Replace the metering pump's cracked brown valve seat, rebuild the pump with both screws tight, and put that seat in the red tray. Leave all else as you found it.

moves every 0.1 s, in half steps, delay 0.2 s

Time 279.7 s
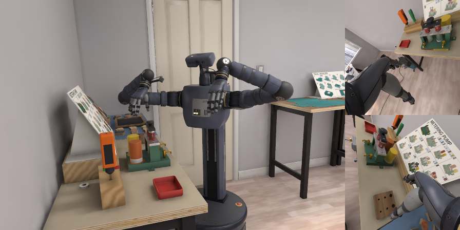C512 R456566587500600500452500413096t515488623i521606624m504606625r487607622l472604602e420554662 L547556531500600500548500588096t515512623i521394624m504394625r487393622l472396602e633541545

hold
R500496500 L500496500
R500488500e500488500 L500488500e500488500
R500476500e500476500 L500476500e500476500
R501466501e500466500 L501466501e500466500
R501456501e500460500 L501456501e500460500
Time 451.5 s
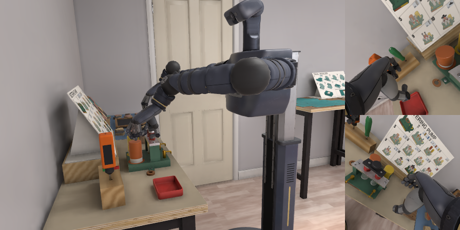C512 R478557546500600502405500470070t515504624i521589626m504590625r487590622l472591609e507525632 L472571463499600500598501519026t516482606i516425608m506456575r490460565l479461559e546513403

L533556532
L534556534500504500500
L534556534
L531556531500502500500e487528515
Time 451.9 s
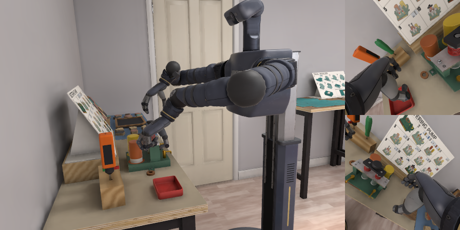C512 R478557546500600502405500470070t515504624i521589626m504590625r487590622l472591609e507525632 L479584470500600500598500518026t516482606i516425608m506456575r490460565l479461559e544521404

L530558530500502500500
L527560527500502500500
L524560522501502499500
L513548512
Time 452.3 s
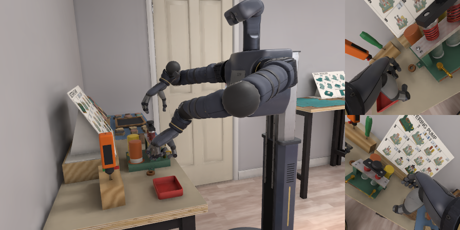C512 R478557546500600502405500470070t515504624i521589626m504590625r487590622l472591609e507525632 L486597477500600500599500516026t516482606i516425608m506456575r490460565l479461559e542528407

L504532504
L501516501
L500506500
hold
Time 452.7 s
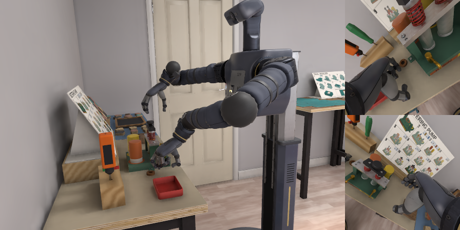C512 R478557546500600502405500470070t515504624i521589626m504590625r487590622l472591609e507525632 L489606479500600501599500515026t516482606i516425608m506456575r490460565l479461559e541535409

hold
L469490501e485488511
L438480503e471476520
L427482506
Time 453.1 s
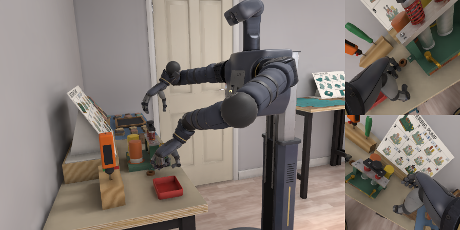C512 R478557546500600502405500470070t515504624i521589626m504590625r487590622l472591609e507525632 L488606479500600501599499515026t516482606i516425608m506456575r490460565l479461559e541535409

L432492506
L460508502499500501500
L489518501
L503516500
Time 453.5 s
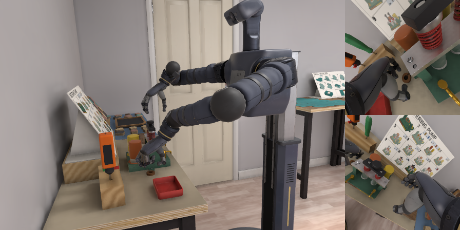C512 R478557546500600502405500470070t515504624i521589626m504590625r487590622l472591609e507525632 L473604480500600500599499515026t516482606i516425608m506456575r490460565l479461559e535532414

L501506499500500500500
hold
hold
L500500500
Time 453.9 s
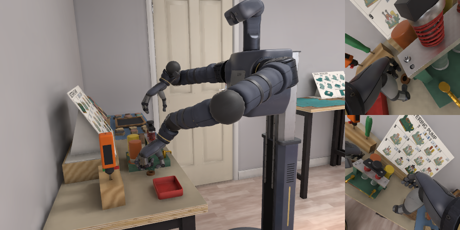C512 R478557546500600502405500470070t515504624i521589626m504590625r487590622l472591609e507525632 L473606480500600500599500515026t516482606i516425608m506456575r490460565l479461559e535534415

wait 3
L500516500
L499532499t500497500i501505499
L499528499t500496500
L500514500i501505500
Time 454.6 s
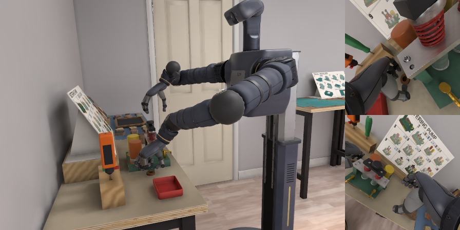C512 R478557546500600502405500470070t515504624i521589626m504590625r487590622l472591609e507525632 L473608480500600500599500515026t516482606i516425608m506456575r490460565l479461559e535535416

Lt500497500i500505500
L501502501
Lt501498500i501505500
Lt500501500i500500501
